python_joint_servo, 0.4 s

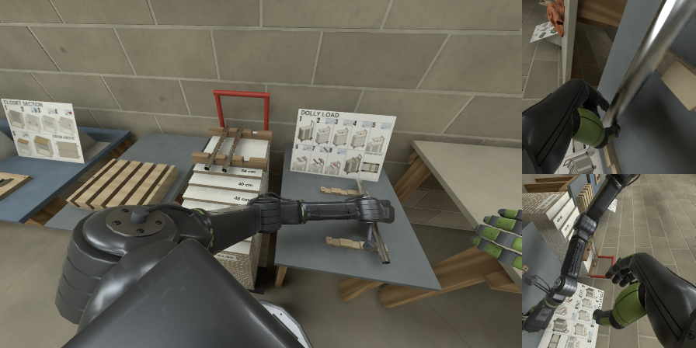R joints 95 82 -78 127 139 -46 -96, 384 -165 385, 64 45 -63, -45 88 18, 57, tips 15 11 124, 21 83 125, 3 82 126, -12 82 122, -28 84 110. L joints 49 0 -60 62 12 -49 -11, 626 -54 42, 50 30 -81, -51 86 0, 9, tips 16 -30 124, 16 -63 125, 7 -44 67, -10 -40 60, -21 -39 54. Torso joints 364. Base. Head 39 46. Camera 85 48 634, 54 44 -72, 63 -78 0
right.servo_j([1.657, 1.431, -1.358, 2.214, 2.419, -0.804, -1.678])
right.gripper.move(0.057)
right.move_thumb(0.015, 0.011, 0.124)
right.move_index(0.021, 0.083, 0.125)
right.move_middle(0.003, 0.082, 0.126)
right.move_ring(-0.012, 0.082, 0.122)
right.move_little(-0.028, 0.084, 0.110)
left.servo_j([0.848, 0.001, -1.048, 1.083, 0.203, -0.849, -0.188])
left.gripper.move(0.009)
left.move_thumb(0.016, -0.030, 0.124)
left.move_index(0.016, -0.063, 0.125)
left.move_middle(0.007, -0.044, 0.067)
left.move_ring(-0.010, -0.040, 0.060)
left.move_little(-0.021, -0.039, 0.054)
torso.move(0.364)
base.move(0.000, 0.000, 0.000)
head.move(0.680, 0.799)

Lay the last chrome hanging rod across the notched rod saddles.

right.servo_j([1.656, 1.432, -1.359, 2.214, 2.419, -0.804, -1.680])
right.move_thumb(0.016, 0.010, 0.124)
right.move_ring(-0.012, 0.083, 0.122)
right.move_little(-0.027, 0.084, 0.110)
left.servo_j([0.920, 0.048, -1.035, 1.246, 0.281, -1.014, -0.197])
left.gripper.move(0.000)
left.move_thumb(0.017, -0.046, 0.118)
left.move_index(0.018, -0.044, 0.118)
left.move_middle(0.007, -0.044, 0.064)
left.move_ring(-0.010, -0.040, 0.058)
left.move_little(-0.021, -0.041, 0.052)
base.move(0.000, 0.000, 0.001)
